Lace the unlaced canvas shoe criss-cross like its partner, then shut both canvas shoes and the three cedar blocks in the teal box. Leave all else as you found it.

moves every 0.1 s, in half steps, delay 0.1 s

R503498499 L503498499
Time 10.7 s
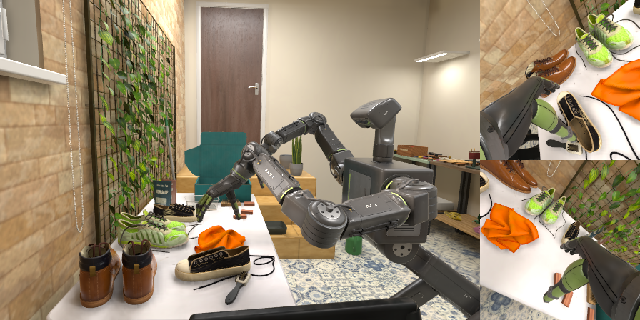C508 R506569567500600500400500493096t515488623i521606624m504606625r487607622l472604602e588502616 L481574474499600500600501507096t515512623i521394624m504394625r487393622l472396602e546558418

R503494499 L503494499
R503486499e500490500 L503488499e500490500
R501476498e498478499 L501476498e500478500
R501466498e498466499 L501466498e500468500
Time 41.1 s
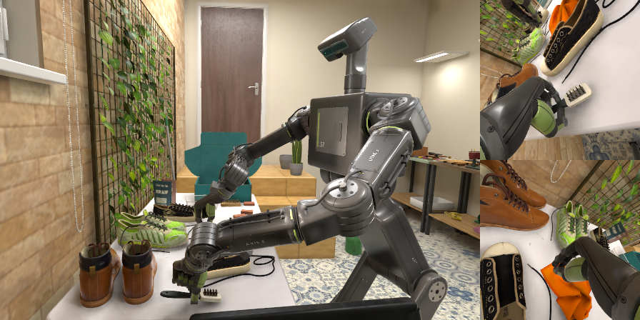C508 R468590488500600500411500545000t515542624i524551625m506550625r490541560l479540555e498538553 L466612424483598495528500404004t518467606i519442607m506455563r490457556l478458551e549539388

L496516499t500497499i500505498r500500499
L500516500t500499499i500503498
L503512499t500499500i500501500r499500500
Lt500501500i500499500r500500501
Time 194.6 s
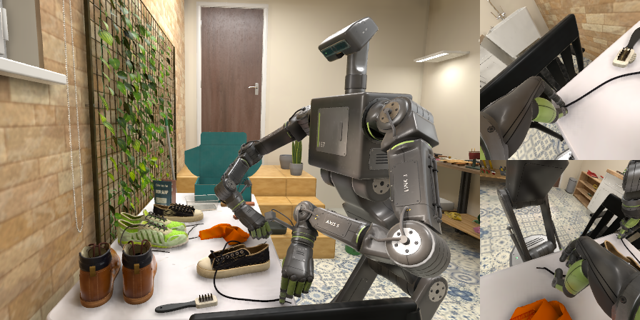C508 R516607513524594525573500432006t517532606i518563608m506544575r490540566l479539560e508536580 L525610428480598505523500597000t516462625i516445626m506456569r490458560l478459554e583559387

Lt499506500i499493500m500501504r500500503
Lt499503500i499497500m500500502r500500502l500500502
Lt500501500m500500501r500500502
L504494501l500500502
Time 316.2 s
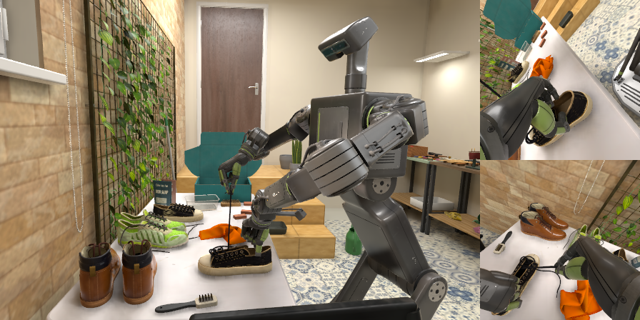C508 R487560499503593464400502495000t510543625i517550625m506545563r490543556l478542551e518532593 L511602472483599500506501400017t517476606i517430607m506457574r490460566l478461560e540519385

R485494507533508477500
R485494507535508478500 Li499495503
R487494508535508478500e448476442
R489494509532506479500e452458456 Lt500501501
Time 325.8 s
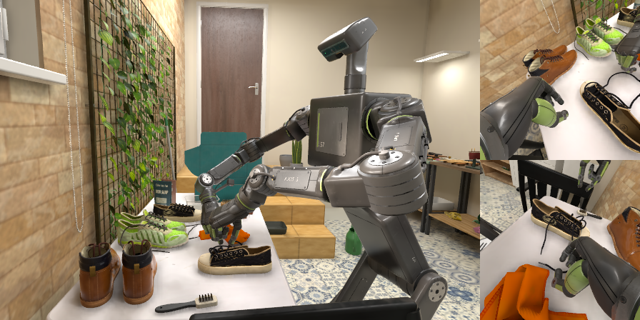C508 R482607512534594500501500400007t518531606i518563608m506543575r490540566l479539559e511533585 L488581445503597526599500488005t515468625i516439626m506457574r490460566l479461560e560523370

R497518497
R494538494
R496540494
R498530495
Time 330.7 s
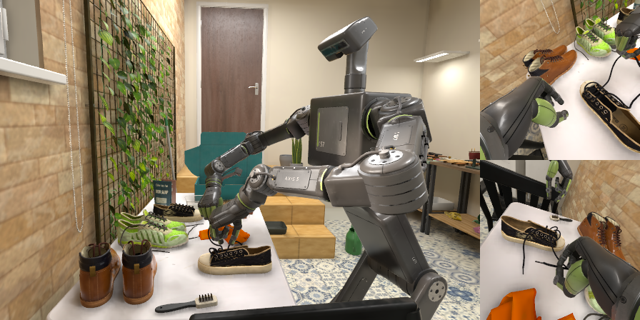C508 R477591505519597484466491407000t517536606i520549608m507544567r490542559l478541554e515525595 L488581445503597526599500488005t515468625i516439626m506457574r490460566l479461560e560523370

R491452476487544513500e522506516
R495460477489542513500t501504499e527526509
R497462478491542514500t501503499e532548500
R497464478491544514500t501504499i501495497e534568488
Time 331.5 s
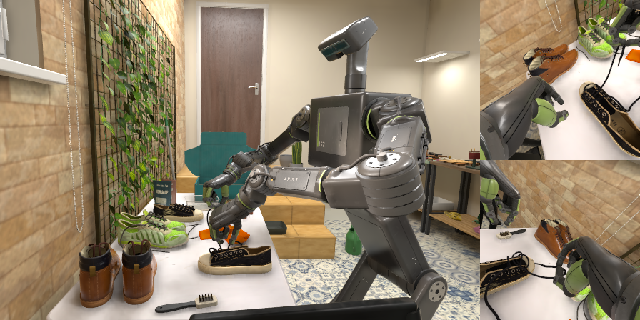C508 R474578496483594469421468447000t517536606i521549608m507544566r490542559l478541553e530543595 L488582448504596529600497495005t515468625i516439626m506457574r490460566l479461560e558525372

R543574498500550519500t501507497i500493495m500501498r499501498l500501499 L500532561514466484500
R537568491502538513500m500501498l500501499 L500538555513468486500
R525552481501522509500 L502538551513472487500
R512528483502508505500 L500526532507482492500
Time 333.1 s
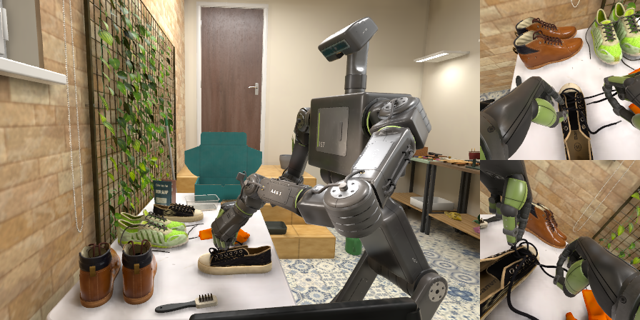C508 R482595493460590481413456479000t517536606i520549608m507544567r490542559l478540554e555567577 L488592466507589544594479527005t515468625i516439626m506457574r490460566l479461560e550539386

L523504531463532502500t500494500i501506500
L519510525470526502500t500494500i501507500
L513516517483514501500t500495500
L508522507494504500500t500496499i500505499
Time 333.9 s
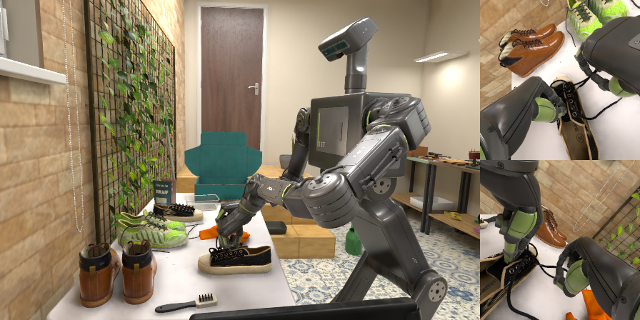C508 R482595493460590481413456479000t517536606i520549608m507544567r490542559l478540554e555567577 L492599472512598516599486509000t515459625i517449626m506457573r490460564l479461558e542538395

L474502502t501492498i501507498m500500497r500499498
L477502500502500501500t501490497i501509497l500499499
L490500503506496506500t501495498i501505498m500500501r500500501l501500500
L505496504508490513500t501503499i500496500m500500503r500500502l501501502
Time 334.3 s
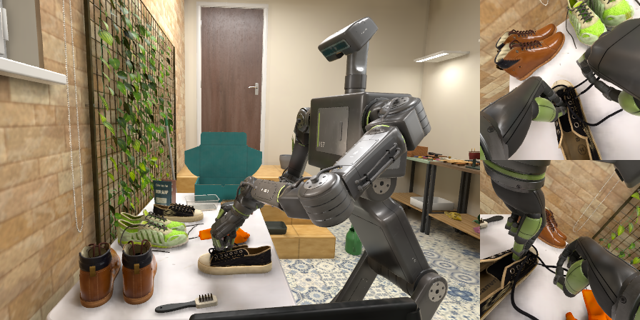C508 R482596493460590481413456479000t517536606i520549608m507544567r490542559l478540554e555567577 L487600472513598517599486509000t515459625i517449626m506456569r490459562l478460556e540538397

L514496503509486516500t500507499i498487501m500500505l501502503
L512496502509486516500t500506499i498484501r500500502
R499496497499494497500 L511498504510486514500t500505500i498488498r500500502l500500502
R497496497500490494500 L508498507510488514500t500504501i499492498
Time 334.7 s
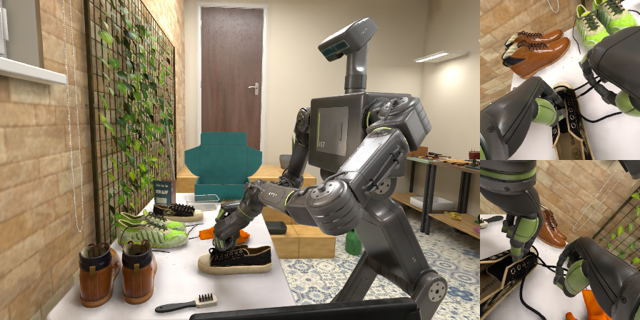C508 R482595493460589481413456479000t517536606i520549608m507544567r490542559l478540554e555567578 L488600473501597524598495517000t515464624i516442626m506457574r490459564l479461558e545542396

L504498506506492508500t501504501r500500502
Li499495500
Lt501503501i499496501
Lt501503501
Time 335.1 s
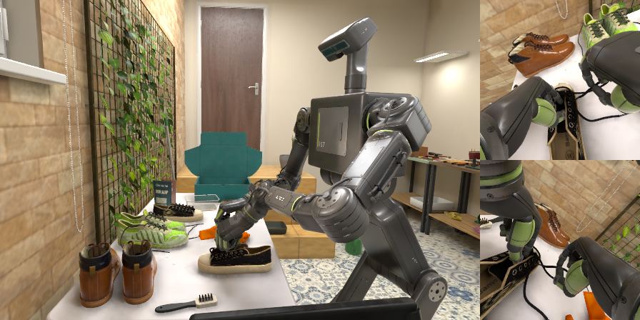C508 R482595493463591479412459476000t517536606i520549608m507544567r490542559l478540554e552566579 L489599474494596529597500523005t514467624i516438623m506456574r490459566l479461560e548545396

Li499497502
L502500501
Lt502503500i499498502
hold
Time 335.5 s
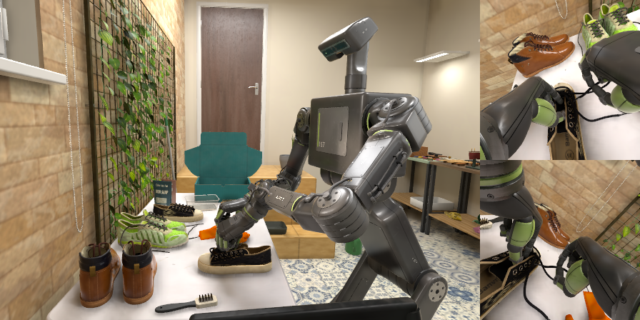C508 R482595493463591479412459476000t517536606i520549608m507544567r490542559l478540554e553566579 L489599474494596529597500523006t514467624i515437625m506457574r490459566l479461560e548545396

hold
Li500498501
hold
Lt502503501i500498501
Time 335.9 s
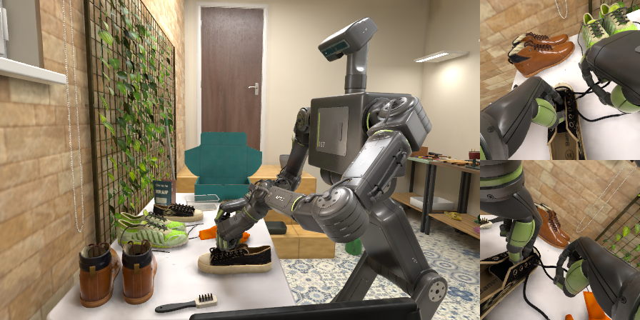C508 R482595493463591479412459476000t517536606i520549608m507544567r490542559l478540554e553566579 L489600474494596528597500523006t515467624i515438625m506457574r490459566l479461560e548545396

Li499498501
Lt501503501
hold
hold
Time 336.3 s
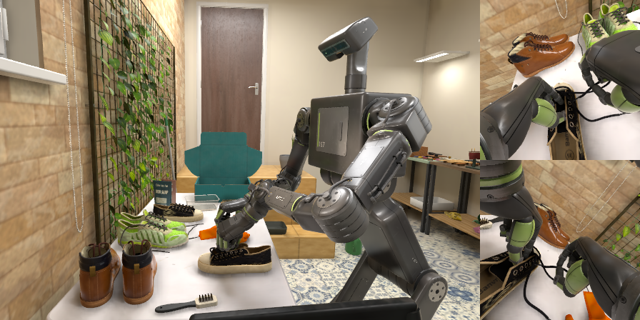C508 R482595493463591479412459476000t517536606i520549608m507544567r490542559l478540554e553566579 L489600474494596528597500523006t516468624i515438626m506457574r490459566l479461560e548545396

R497504501491494495500e487486519
R494512504484488492500 Li500498500
R492514506480486489500
R494514504482486490500 Lt500502501
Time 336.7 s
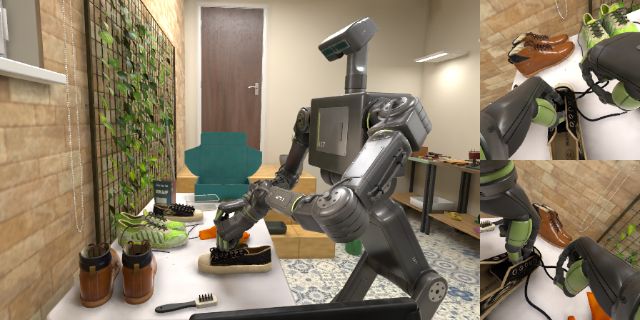C508 R481597493467590472412460474000t517536606i520549608m507544567r490542559l478540554e551563583 L489600474494596529597500523006t516468624i515439626m506457574r490459566l479461560e548545396

R497504497487492494500 Li499498500
R501498490 Lt500501501
R501494490
Lt501500500i499497500
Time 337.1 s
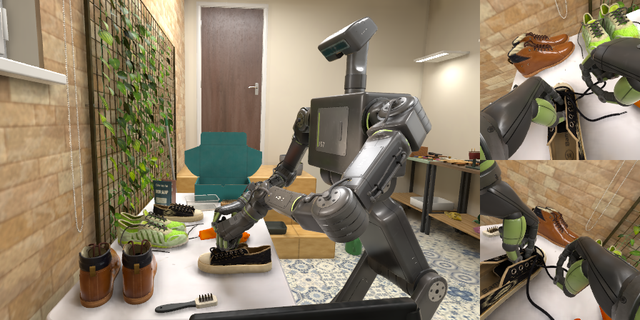C508 R480598492473589462412462473000t517536606i520549608m507544567r490542559l478540554e549561586 L489600475494596528597499523006t515469625i515439625m506456574r490459566l479461560e548545396

hold
Lt501500499
hold
R503498499
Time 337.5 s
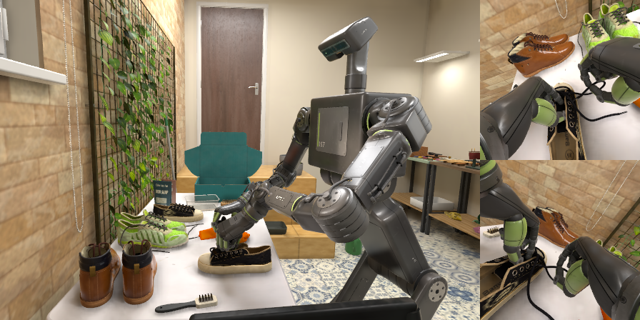C508 R480598492473589462412462473000t517536606i520549608m507544567r490542559l478540554e549561585 L489600474494596528597499523006t515468625i515438625m506456574r490459566l479461560e548545396

hold
hold
R503496499
R503494499 Lt500501500
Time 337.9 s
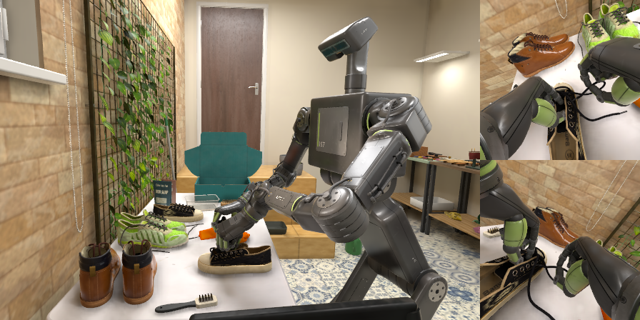C508 R480598491473589462412462473000t517536606i520549608m507544567r490542559l478540554e549561585 L489600474494596528597500523005t515468624i515438625m506456574r490459566l479461560e548545396

R503494497
hold
R503498497 Li499498501
Lt501502501
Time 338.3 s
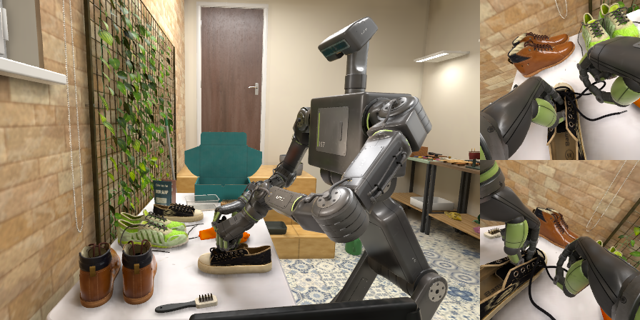C508 R480597491473589462412462473000t517536606i520549608m507544567r490542559l478540554e549561585 L489600474494596528597500523005t515467624i515438625m506456574r490459566l479461560e548545396

hold
hold
R499498502
R499500502
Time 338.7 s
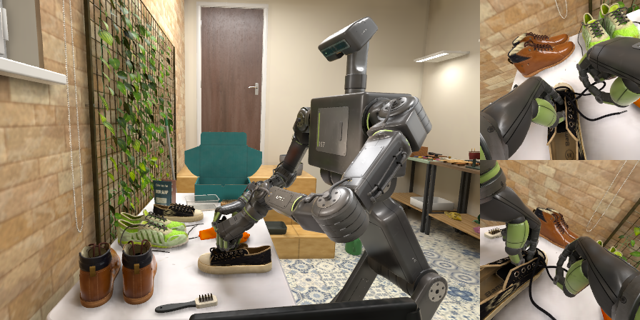C508 R481598491473589462412462473000t517536606i520549608m507544567r490542559l478540554e549561585 L489600474494596528597500523006t515468624i515438626m506456574r490459566l479461560e548545396

R500500500
R501500496
R502500494 Li500499500
R504502495 Lt501501500
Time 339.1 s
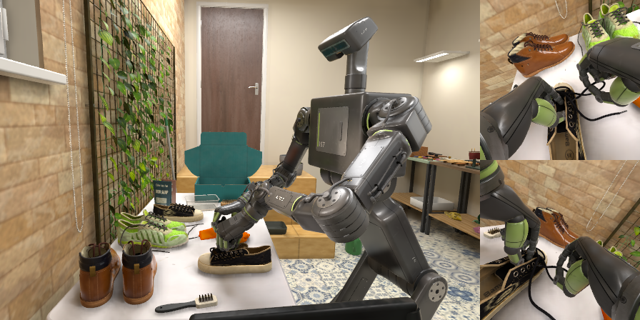C508 R480598491473589462412462473000t517536606i520549608m507544567r490542559l478540554e549561585 L489600474494596528597500523006t515468625i515438626m506456574r490459566l479461560e548545396

R504502493
R503504491498498499500
R500508487491490495500
R499512485482484490500
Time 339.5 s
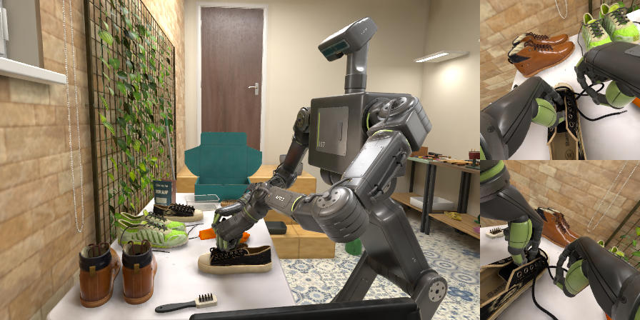C508 R481599489474589462412462472000t517536606i520549608m507544567r490542559l478540554e549562583 L489600474494596528597500523005t515468624i516439625m506456574r490459566l479461560e548545396

R503512484482490490500
R508512482487498494500
R513512481489502496500
R513512481488504498500 Li499498500
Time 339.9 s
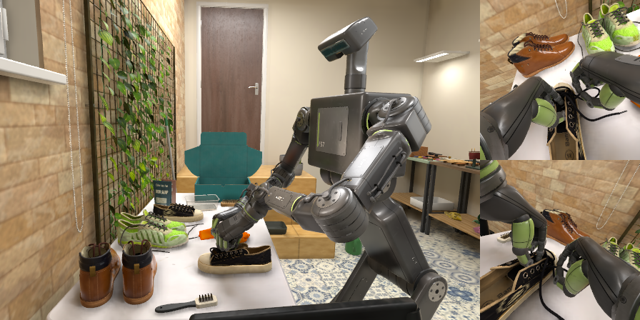C508 R481602485482585450411464470000t517536606i520549608m507544567r490542559l478540554e547562583 L489600475494596528597499523005t515468624i516439625m506456574r490459566l479461560e548545396

R513512481490504499500
R511512480491504497500
hold
Li499498501
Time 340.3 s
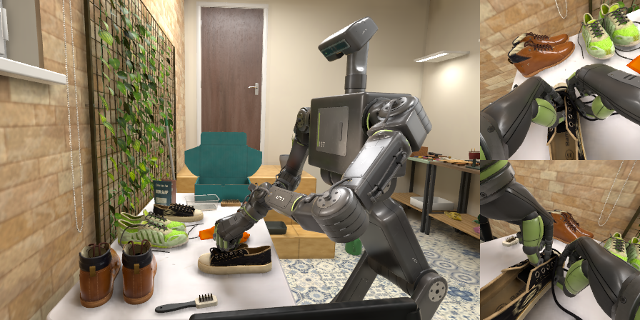C508 R483605481482581444410464476000t517536606i520549608m507544567r490542559l478540554e553566579 L489600474494596528597500523005t515468624i515439625m506456574r490459566l479461560e548545396

R502500501i500495496 Lt502501501
Rt501505498m500500499l501501499
Rt501506498i501494496m500500498r500501498 Lt503501501
Rt501505498l500501498
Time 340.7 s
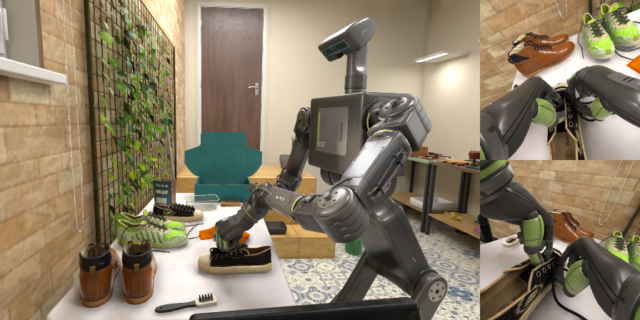C508 R484605481482581444410464476000t516536606i519549608m507544566r490542559l478541554e553566578 L489600474494596528597500523006t514468625i515438626m506456574r490459566l479461560e548545396

Rt501506498m500501498 Lt503501500
Rt501506497i500493495r500500499
Rt501507497m500501498r500500499l500500499
Ri500492495 Li500499500
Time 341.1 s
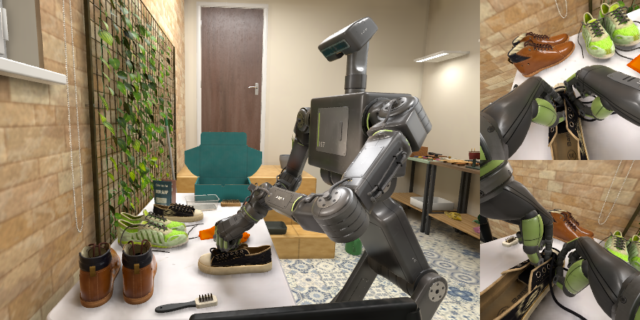C508 R483605481482581444410464477000t517536606i521549608m507545564r490543557l478542552e553566578 L489600474494596528597499523006t515468625i515438626m506456574r490459566l479461560e548545396

Rt501506497i501493495r500501499 Lt502500500
Rt501504499i501495497
Rm500499502r500500501l501500501 L499502502
Rm500499503r500499502l501499502 L497508501t501496500i500503500
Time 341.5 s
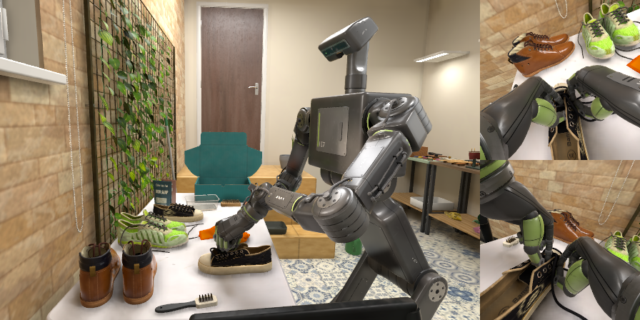C508 R484605481482581444410464476000t517536607i520549608m507545563r490543556l478541551e553566578 L489600474494596528597499523006t516468625i515439626m506456574r490459566l479461560e548545396

L497508501t500494500i501505500
Rm500500502r500499502 Li501505500
Lt500494499i501504500
Rl500500501 Lt500494499i500504500
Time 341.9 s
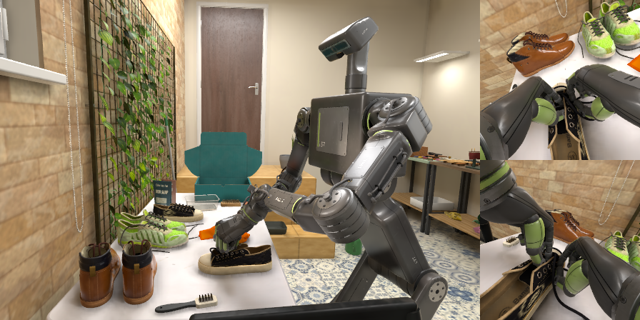C508 R484605481482581444410464476000t517536607i520549609m507544566r490542558l478541553e553566578 L488601474494596528597499523000t515464625i516444625m506456574r490459566l479461560e548546396

Rm500500501 Lt500495500i500504500
R503498499 L502498501t500496500i500504499
Lt501495500i501505499
Rl501500500 Lt501493499i501506498
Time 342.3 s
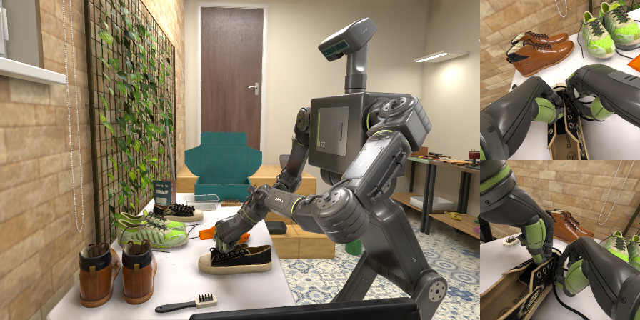C508 R484605481482581444410464476000t517536607i520549609m507544567r490542559l478540554e553566578 L488601475494596528597500523000t514461625i516447626m506456574r490459566l479461560e548546396

Lt501493499
Lt501495498i500504499
Lt502490496i502509497m500500498r500500498l500500498
Rt501503498 Lt502490496i502510497m500500497r500500497
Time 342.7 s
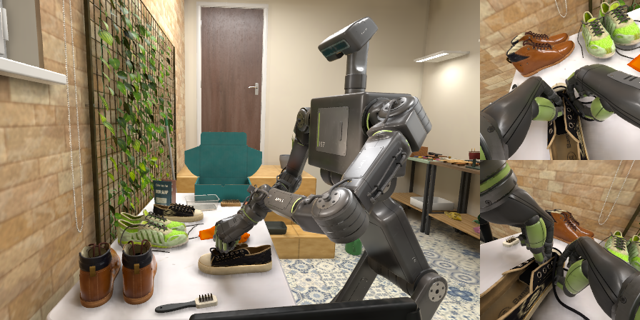C508 R484605481482581444410464476000t517536607i520549609m507544567r490542559l479540554e553566578 L488601475494596528597500523000t514460625i516447626m506456574r490459566l479461560e548546396

Rt501502498i500498497m500500501r500500501l500500501 Lm500500497l501500497
Rt501499499i499506499m500499504r500498503l500499503 Lm500500497r500500497
Rt501496500i498512500m500499505r500498504l500499504 Li501509497m500500497r500500497l501499497
Rt501495500i498513500m499501504r500498504l500500503 Lt502489497m500500497
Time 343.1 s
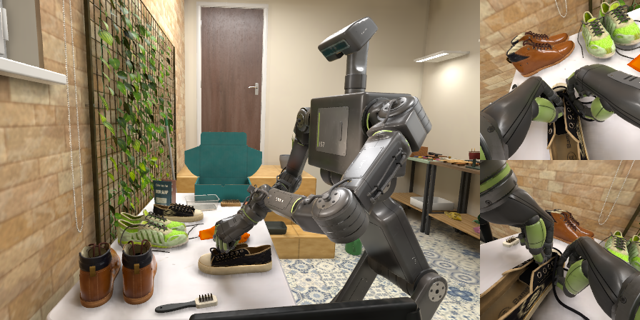C508 R484605481482581444410464476000t517536606i519551607m507544568r490541561l478540555e553566578 L488601475494596528597500523000t514460625i517448626m506456571r491459563l479461557e548546396

Rm500500502r500500502l500500502 Li501509497m500500497r499500497l500500498
Rt500498500i500503500m500500502r500500502l500500502 Li501510496m500500497l500500498
Li501509497m500500497r500500497l500500498
Rm500500502r500500502 Lt502490497m500500497l500499498
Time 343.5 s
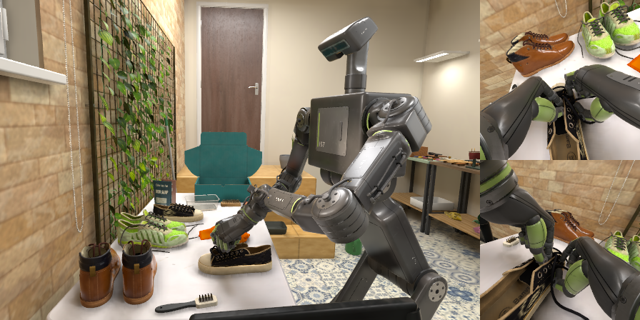C508 R484605481482581444410464476007t517531606i518563608m507544573r490540564l478540558e553566578 L488601475494596528597500523000t514459625i517448626m506456567r490460560l479460554e548546396

Rr500501501 L503492497m500499498r500499498
L502484494l500499499
L502480494r499499499l500499499e495486490
L503478492r500498499
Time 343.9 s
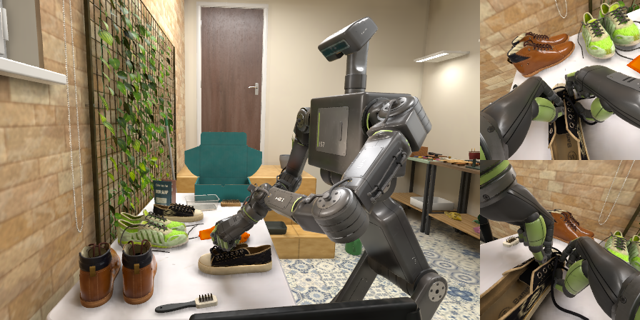C508 R484605481482581444410464476007t517531606i518563608m507544574r490540566l478540559e553566578 L488600474494596528597500523000t514459625i516448626m506456564r490459557l479459552e548545396

L503476491
L501474490t502488496i502511496
L501474490t502486495i502513495m500500499
L502474488t503485494i503515494
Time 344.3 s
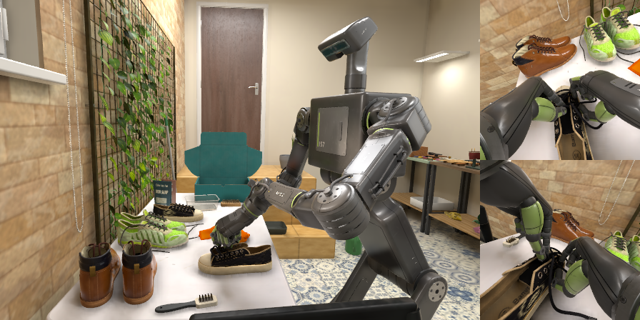C508 R484605481482581444410464476007t517531606i518563608m507544574r490540566l478540559e553566578 L489595473494596528597500523000t514459625i516448626m506455564r490457557l478458551e547543394

L503480491t503483494i503516494
Lt503482493i503518493r499500499
Lt502481493i501519492
hold
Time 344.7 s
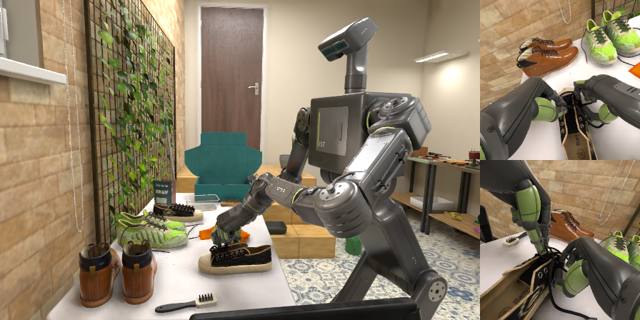C508 R484605481482581444410464476007t517531606i518563608m507544574r490540566l478540559e553566578 L489592471494596528597500523000t515459625i519449626m506455563r490457556l478458551e547541392

hold
hold
R507482517 L500498494512510502500
R514466528502494501500t500494501i499506500 L499496489524520504500
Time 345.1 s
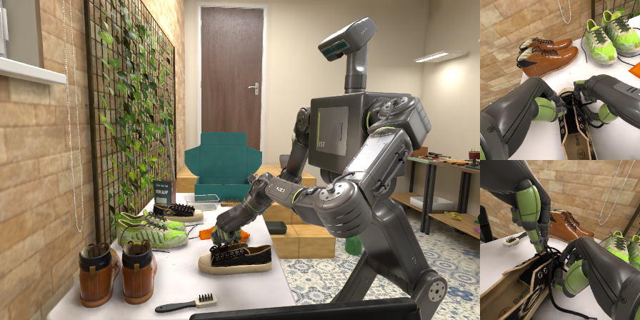C508 R484605481482581444410464476007t517531606i518563608m507544574r490540566l478540559e553566578 L489592471494596528597500523000t514459625i517449626m506455563r490457556l478458551e547541392

R528454510520468505500t500493501i499507500 L501494485528522503500e533482452
R541448484539442509500e370420547 L502494488528522503500e529480457
R548452472549426510500e370428515 L498496487527522503500e525480464
R554458466553418512500e393454478 L499498489526520505500e520480471
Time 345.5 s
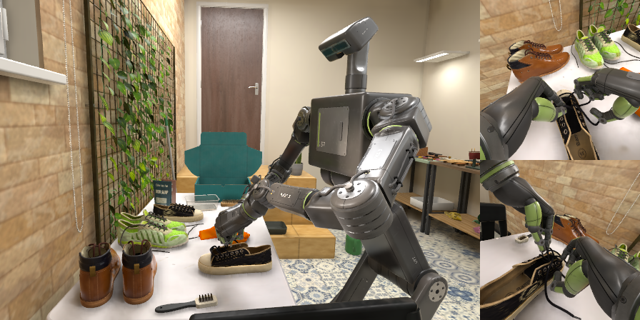C508 R489596482491588453419466453016t517525607i517569608m507544574r490540566l478540559e539555588 L489591470498589546600499507000t514459625i517449626m506455563r490457556l478458551e554538383

R564476467554412522500e421478458 L501494492518514504500e511484480
R577502471550406534500e430484451
R572524480541414535500e443488451 Lt502481493i502517493
R556532485532430530500 L502498501502500501500t502486495i502512495
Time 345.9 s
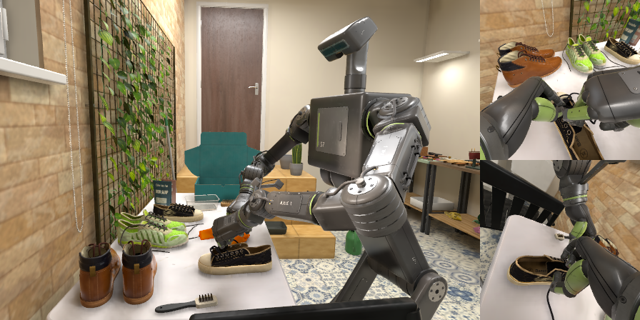C508 R502593477495599487470486406017t517524607i517570608m507544574r490540566l478540559e521549582 L488590468502582557600500497000t514459625i517449626m506455563r490457556l478458551e556535379

R534540486521456520500 Lt501490497i500509497
R515544488
R504532493
R503512497
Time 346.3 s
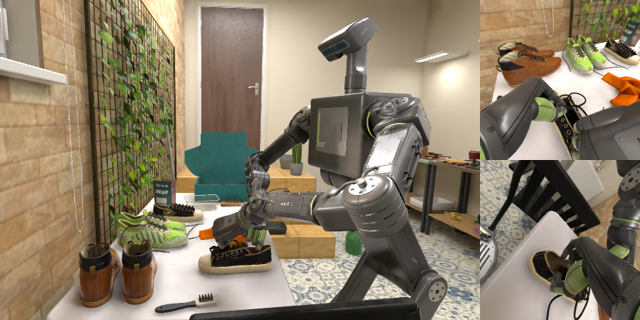C508 R509601474482598499505500400017t517524607i517570608m507544574r490540566l478540559e516550574 L488590468502582558600500497000t514459625i517449626m506455563r490457556l478458551e557535378

Lr500500501
Lm500500501
Rt499500499
L502490494496498499500
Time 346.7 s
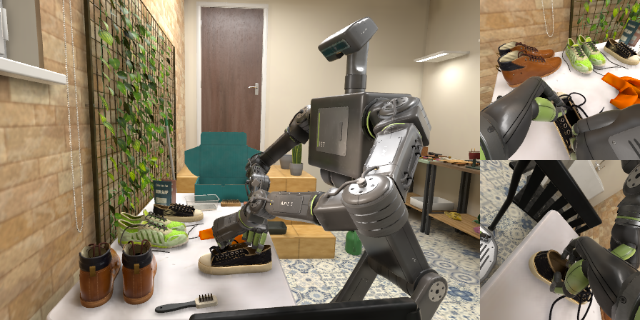C508 R509602474483598499505500400018t517524607i517570608m507544574r490540566l478540559e516550574 L489590468502582558600500497000t514460625i517449626m506455563r490457557l478458551e557535379

L501478484490494499500
Rt499501500i500500501 L501472477487492500500
R502502501 L501470477485494499500
Rt499502500 L501470477485494499500
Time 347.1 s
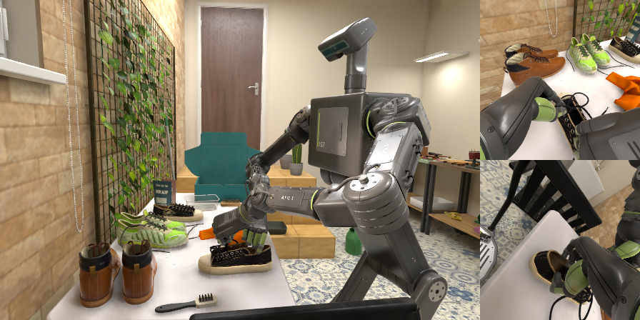C508 R509602474483598499505500400018t517523606i517569607m507544574r490540566l478540559e516550574 L488587465500585553600499500000t514460625i517449626m506455564r490457557l478458551e556533377

L500470477488492498500
L500470477488492498500
L501470479486494497500
L501472477485494499500
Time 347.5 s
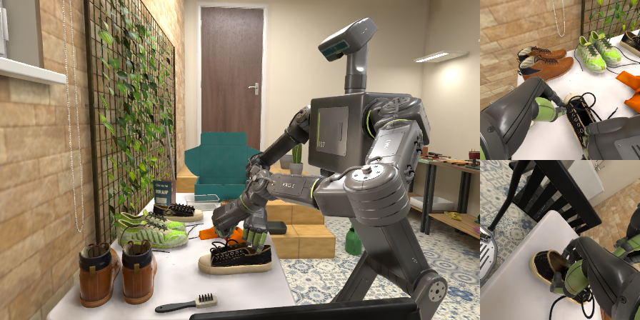C508 R509602474483598499505500400018t517524606i517569607m507544574r490540566l478540559e516550574 L488582460499590544600499506000t514460625i517449626m506455564r490457557l478458551e556529376

L501472477487492500500
Rt499502500 L501472477488492498500
L499470478486494497500e489474496
L500470477485494499500e488472498
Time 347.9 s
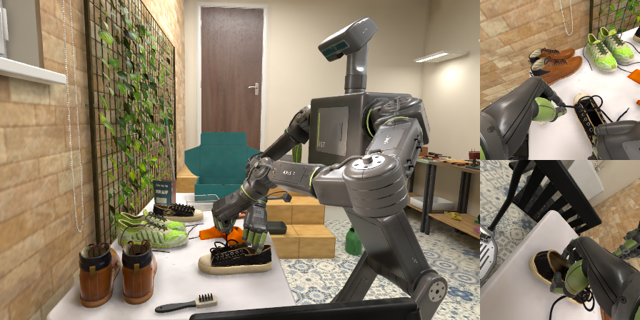C508 R509602474483598499505500400018t517524606i517569607m507544574r490540566l478540559e516550574 L488576454497594535599499511000t514460625i517449626m506455564r490457557l478458551e554525374

Rt499503500 L501472479485492499500e488474498
L501472477488492498500
L501472479488492498500
L499480483490494499500
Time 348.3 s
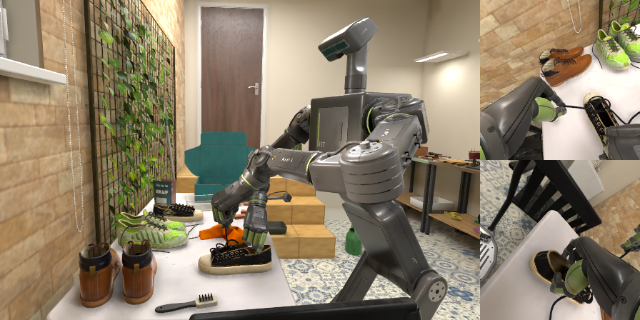C508 R510602474483598499505500400018t517524607i517570608m507544574r490540566l478540559e516550574 L487570449496597525599499517000t514460625i517449626m506455564r490457557l478458551e552519374

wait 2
L502498501
hold
Rt500503499 L503496499
L504490495
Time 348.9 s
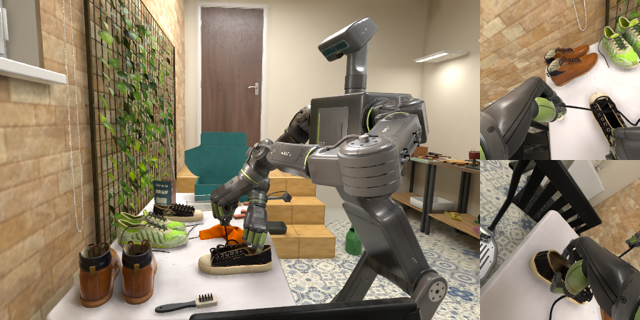C508 R510602474483598499505500400018t517524607i517570608m507544574r490540566l478540559e516550574 L487568447496598520598500520000t514460625i517449626m506455564r490457557l478458551e551517374

L504486489
Ri500499501 L503484484
L503484484
L503484486
